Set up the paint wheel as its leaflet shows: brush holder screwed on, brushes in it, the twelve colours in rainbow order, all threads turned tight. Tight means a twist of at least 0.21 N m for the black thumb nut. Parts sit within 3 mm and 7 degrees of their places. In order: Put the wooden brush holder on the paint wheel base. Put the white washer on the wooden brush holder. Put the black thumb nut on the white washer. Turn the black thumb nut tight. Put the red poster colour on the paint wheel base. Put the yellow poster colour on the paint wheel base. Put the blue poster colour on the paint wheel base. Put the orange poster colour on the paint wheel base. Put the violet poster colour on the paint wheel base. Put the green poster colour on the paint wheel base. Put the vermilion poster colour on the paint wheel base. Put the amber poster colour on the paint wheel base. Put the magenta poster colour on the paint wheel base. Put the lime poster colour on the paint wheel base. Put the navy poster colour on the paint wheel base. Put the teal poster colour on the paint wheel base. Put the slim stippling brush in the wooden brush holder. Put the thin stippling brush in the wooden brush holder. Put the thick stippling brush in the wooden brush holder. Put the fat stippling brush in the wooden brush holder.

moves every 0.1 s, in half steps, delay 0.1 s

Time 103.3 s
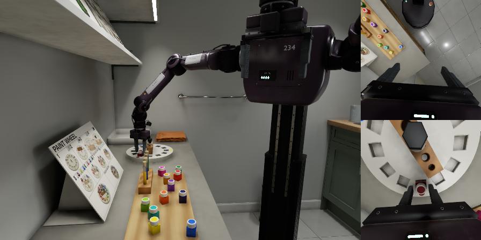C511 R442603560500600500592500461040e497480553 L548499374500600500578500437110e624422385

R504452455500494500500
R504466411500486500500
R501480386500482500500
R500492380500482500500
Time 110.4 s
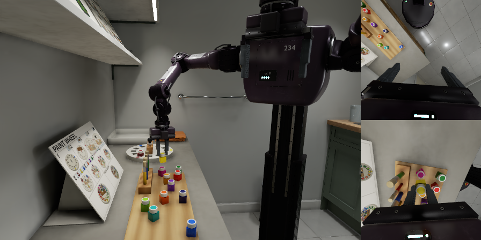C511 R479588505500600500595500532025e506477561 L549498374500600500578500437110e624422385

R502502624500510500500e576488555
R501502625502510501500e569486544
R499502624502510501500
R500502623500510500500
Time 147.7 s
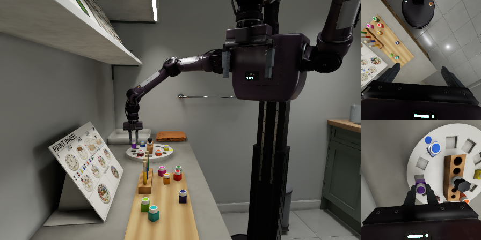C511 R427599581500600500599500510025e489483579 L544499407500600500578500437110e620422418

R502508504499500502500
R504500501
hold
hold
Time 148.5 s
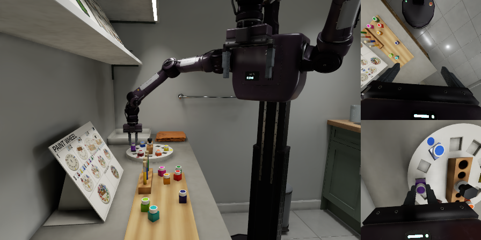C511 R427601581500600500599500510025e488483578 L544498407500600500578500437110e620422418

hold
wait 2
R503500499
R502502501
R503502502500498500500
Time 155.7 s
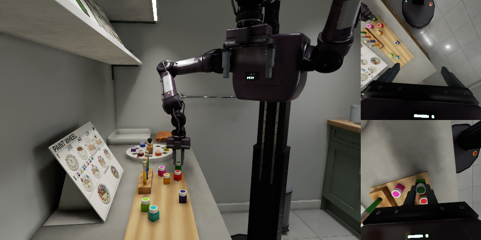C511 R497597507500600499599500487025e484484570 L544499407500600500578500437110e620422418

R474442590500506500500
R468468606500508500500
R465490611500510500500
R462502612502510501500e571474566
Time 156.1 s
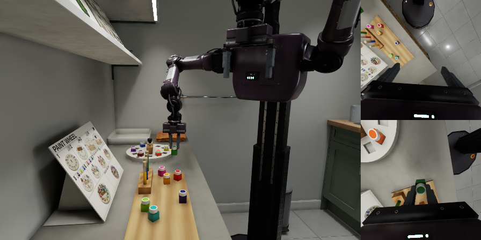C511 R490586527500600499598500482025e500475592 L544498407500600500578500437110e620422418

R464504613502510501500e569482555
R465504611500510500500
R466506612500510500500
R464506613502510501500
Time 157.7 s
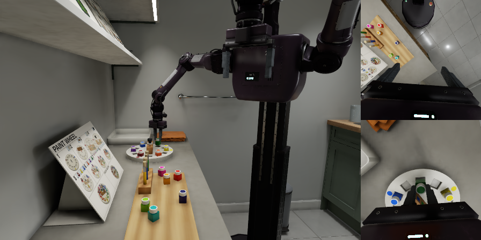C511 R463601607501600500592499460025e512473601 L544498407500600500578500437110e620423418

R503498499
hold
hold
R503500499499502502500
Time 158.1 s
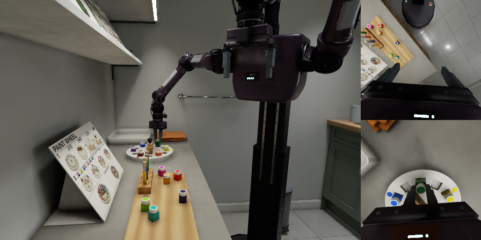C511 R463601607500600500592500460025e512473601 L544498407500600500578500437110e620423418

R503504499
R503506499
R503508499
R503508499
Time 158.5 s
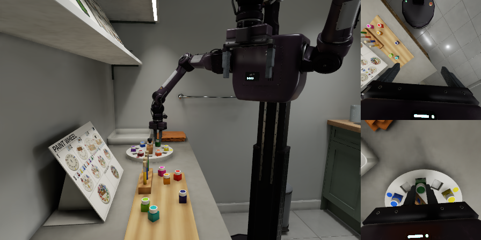C511 R463603607500600499591500459025e511474601 L544498407500600500578500437110e620423418

R503508499
R503510499
R503510499
R503508499
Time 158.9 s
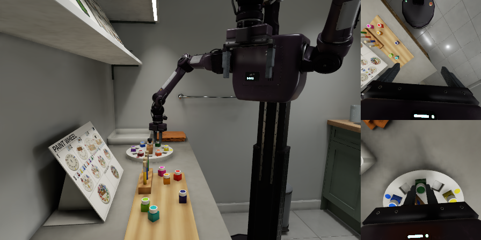C511 R463605607500600499591500459025e510476600 L544498407500600500578500437110e620423418

hold
R503498499
hold
hold
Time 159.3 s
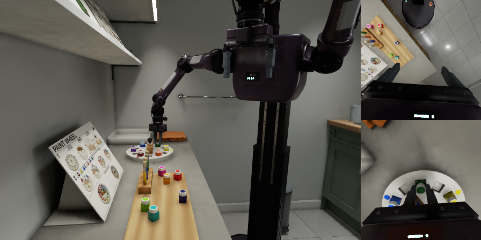C511 R463606607500600500591500459025e510476600 L544498407500600500578500437110e620423418

hold
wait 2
R502498501500500500515
hold
R504498501
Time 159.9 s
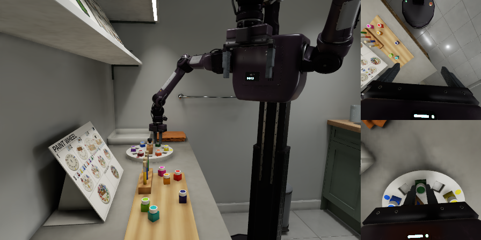C511 R463606607500600500591500459025e509476599 L544498407500600500578500437110e620423418

hold
hold
hold
R503492499
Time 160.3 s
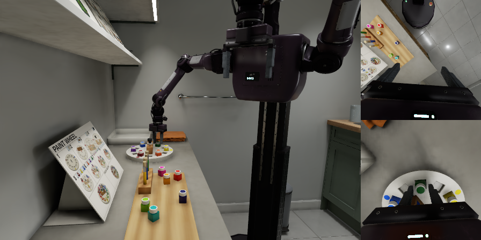C511 R463606607500600499591500459040e510476600 L544498407500600500578500437110e620423418

R504468498
R508446488
R525442454
R541452419
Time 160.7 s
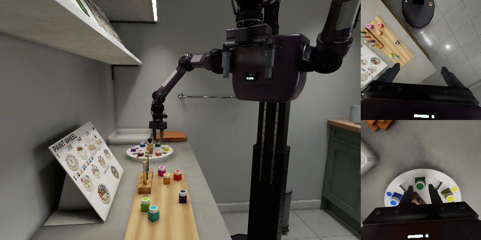C511 R464598605500600500591500459040e516470603 L544498407500600500578500437110e620423418

R549476398500494500500
R548496388500486500500e502504501
R543504385500470500500e487508494
R539504384500454500500e469506485
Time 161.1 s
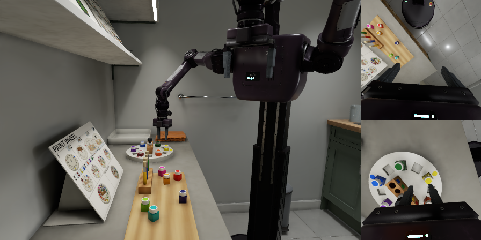C511 R474594582500600500594500467040e518468604 L545498407500600500578500437110e620423418

R539502384500446500500e462510482
R535498382498446499500e453516476
R532500382500446500500e443526467
R531500381500446500500
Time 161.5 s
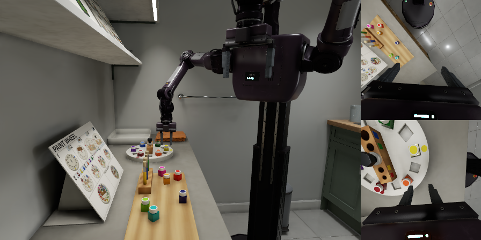C511 R481594555500600500600500507040e508472599 L544498407500600500578500437110e620422418

R529498380500446500500
R528498382500446500500
R527500383500446500500
R528502382500446500500
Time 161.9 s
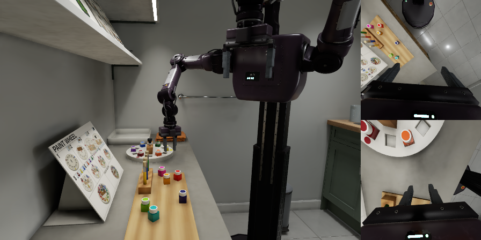C511 R487595529500600500588500547040e493479585 L544498407500600500578500437110e620422418

R531506381500448500500
R529510387500452500500
R529514399500468500500
R526518417499484502500e470524408
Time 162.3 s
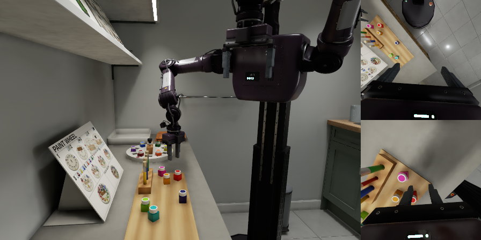C511 R493597503500600500564500577040e481488562 L544498407500600500578500437110e620422418

R523524443
R516522465
R510512485
R505502496
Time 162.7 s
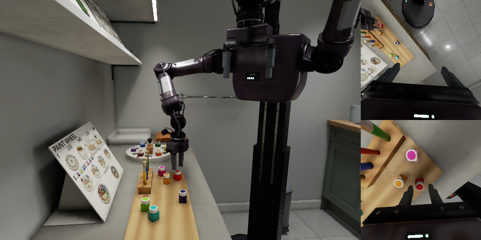C511 R497602491500600500561500579040e478491551 L544498407500600500578500437110e620422418

hold
hold
hold
hold
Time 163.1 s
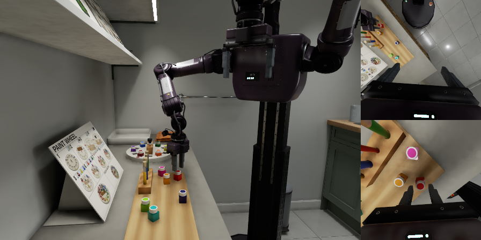C511 R497602491500600500561500579040e478492551 L544498407500600500578500437110e620422418

R500508500
R500520500501502498500
R502522501
R503518499
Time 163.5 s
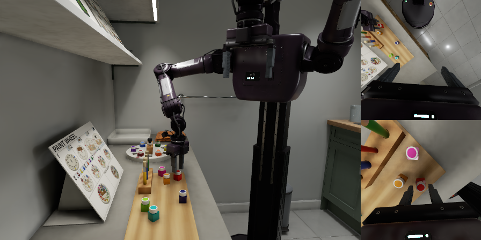C511 R497605491501600500562499579040e478493550 L544498407500600500578500437110e620422418

R503510499
hold
hold
hold
hold
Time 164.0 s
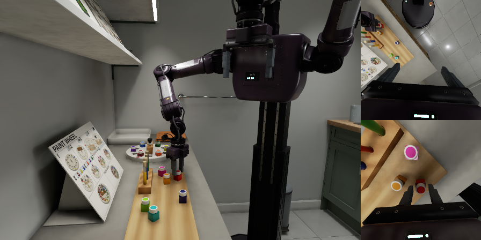C511 R497607491501600500562499579040e479494549 L544498407500600500578500437110e620422418

R502498501
hold
R502498501
hold
hold
R502498501499500502460
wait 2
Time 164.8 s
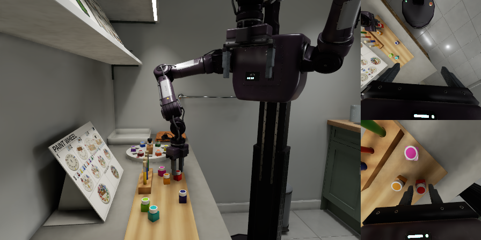C511 R497607491500600500562500579040e479494550 L544498407500600500578500437110e620422418

hold
hold
hold
R502484501
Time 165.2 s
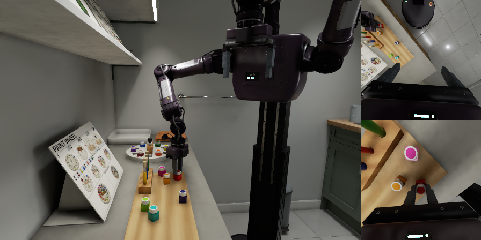C511 R497607491500600500562500579025e479494550 L544498407500600500578500437110e620422418

R501460503
R494436516500502500500
R482416534500506500500
R469422558500514500500
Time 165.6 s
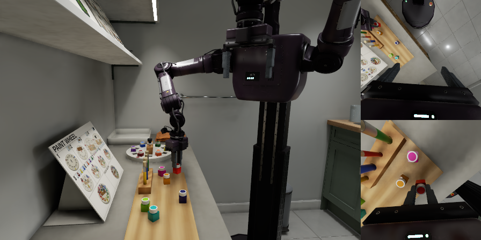C511 R494594495500600500563501577025e480488559 L544499407500600500578500437110e620422418

R455446578500526500500
R446470592500534500500
R442490598501536498500
R439504599501536498500
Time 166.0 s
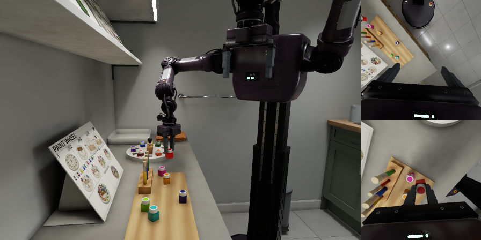C511 R483587515500600500580500560025e489481579 L544498407500600500578500437110e620422418

R440508597502534501500
R442506598501534503500e539486550
R442506598499536502500e536488543
R443508597500536500500e528494530
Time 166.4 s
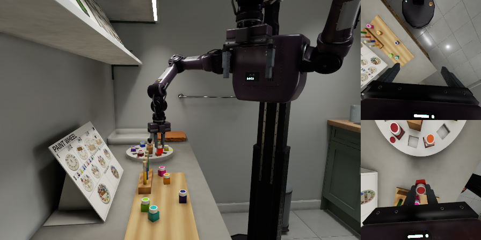C511 R469589536500600500593500537025e498477591 L544499407500600500578500437110e620423418

R443514597500536500500
R448524586502532501500
R458534571502526501500
R472540549501516503500
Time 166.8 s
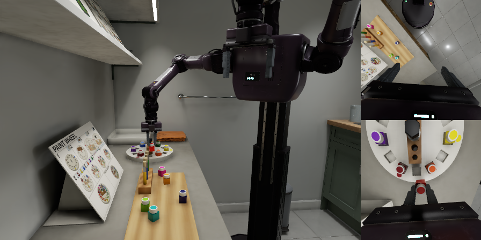C511 R457594555501600500599499513025e500476592 L544498407500600500578500437110e620423418

R486538524499506502500
R498526511
R502510504
hold
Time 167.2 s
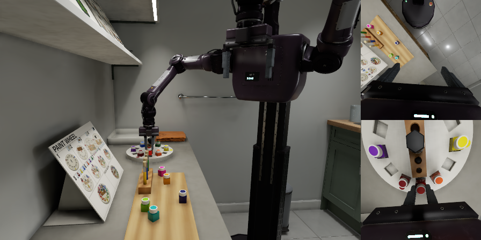C511 R455601559500600500599500510025e498477590 L544499407500600500578500437110e620422418

hold
hold
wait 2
R503500499500502500500
R503504499
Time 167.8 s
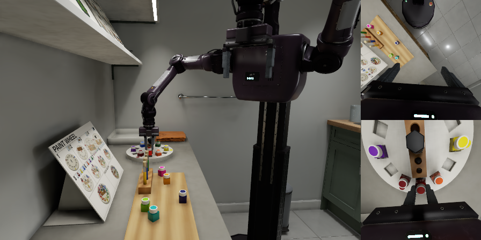C511 R455601559500600500599500510025e498477590 L544498407500600500578500437110e620422418

R503506499
R503508499
R503508499
R503508502
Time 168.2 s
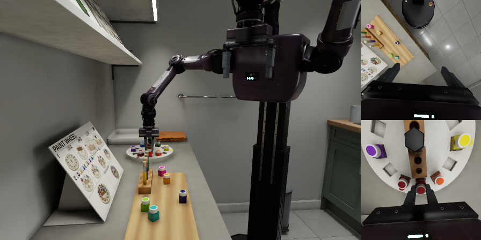C511 R455603558500600499600500510025e497478589 L544498407500600500578500437110e620422418

R503508502
R503510499
R503510499
R503506499
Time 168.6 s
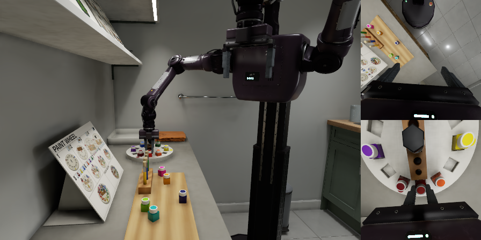C511 R455605559500600500600500510025e495479587 L544498407500600500578500437110e620422418

hold
R502498501
hold
hold
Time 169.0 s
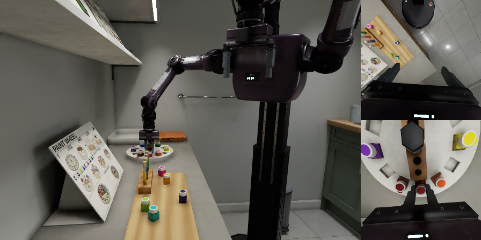C511 R455606559500600500600500510025e495479587 L544498407500600500578500437110e620422418

hold
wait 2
R503498499502500501515
hold
R503498499
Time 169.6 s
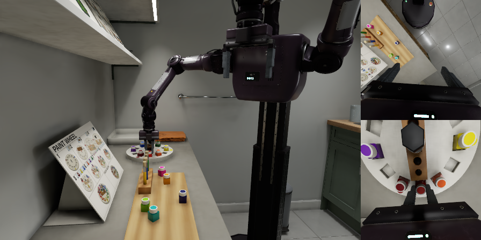C511 R455606559500600500600500510025e495479587 L544498407500600500578500437110e620422418

hold
hold
hold
R502484497
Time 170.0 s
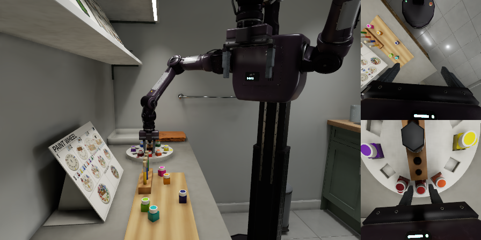C511 R455606559500600500600500510040e495479587 L544498407500600500578500437110e620422418

R503460488
R512452460
R528460422500498500500
R543474399500494500500
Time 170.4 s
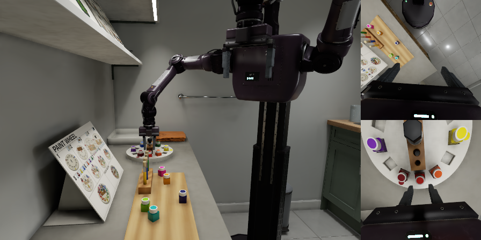C511 R458597549500600500599500510040e497477589 L544498407500600500578500437110e620422418

R553486391500494500500
R560494391500494500500
R564496393500492500500
R564498393501492498500
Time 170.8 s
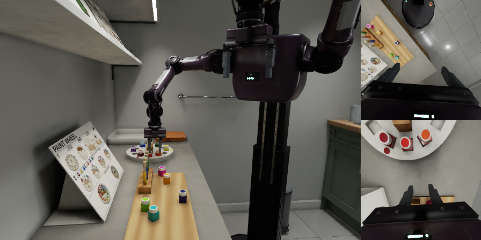C511 R470596525499600500599501516040e490481581 L544499407500600500578500437110e620422418

R560500391498494499500
R554502389498494499500e457526414
R548504388500494500500e458524397
R536508392e465524393
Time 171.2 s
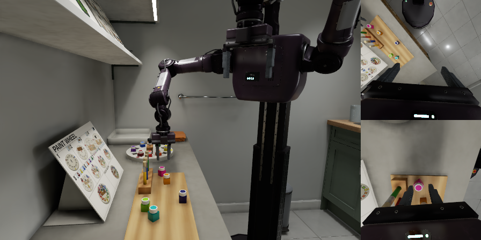C511 R481596500500600500598500520040e481486563 L544498407500600500578500437110e620422418

R523514405500498500500
R513518422
R509522451
R507518476
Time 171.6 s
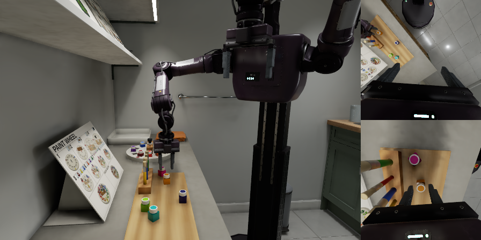C511 R484601483500600500598500521040e477491545 L544499406500600500578500437110e620422418

R503506492
hold
hold
hold
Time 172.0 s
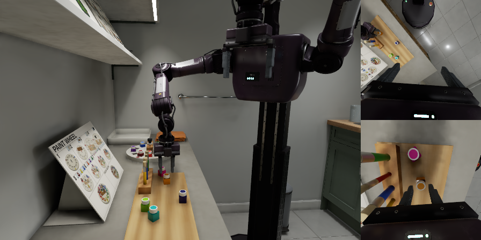C511 R485602482500600500598500521040e477492544 L544498407500600500578500437110e620422418

R503510499
R502520501
R503522502
R502518501
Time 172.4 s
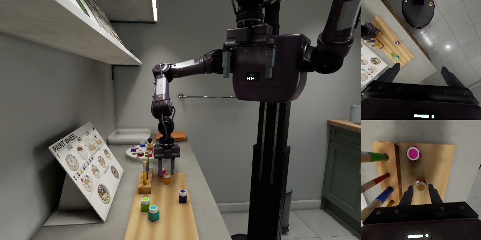C511 R485606482500600500598500521040e478493543 L544498407500600500578500437110e620422418

R502510501
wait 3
R503498499500500500460
hold
hold
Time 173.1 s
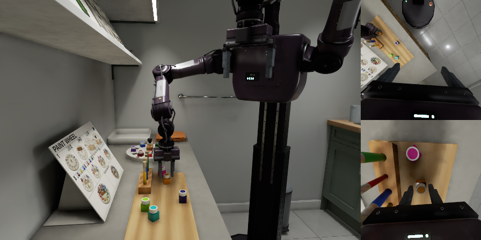C511 R484607482500600500598500521040e478494542 L544498407500600500578500437110e620422418

hold
hold
hold
R503484502
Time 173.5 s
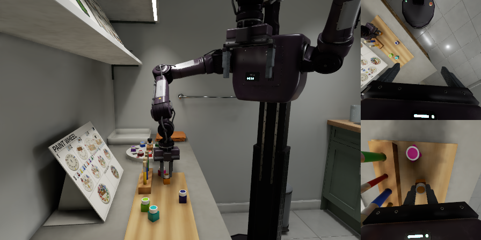C511 R484607482500600500598500521025e478494542 L544498407500600500578500437110e620422418

R503458507
R501432520500502500500
R498414539500504500500
R496418567500510500500
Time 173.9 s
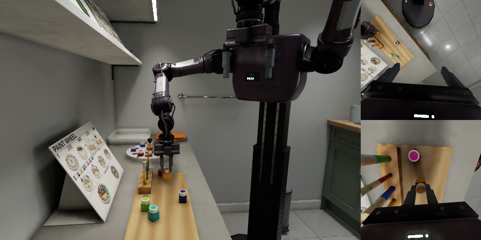C511 R484597485500600500598500520025e478488552 L544499407500600500578500437110e620422418

R494438592500518500500
R492464610501522498500
R490484616503524499500
R492498617502524501500
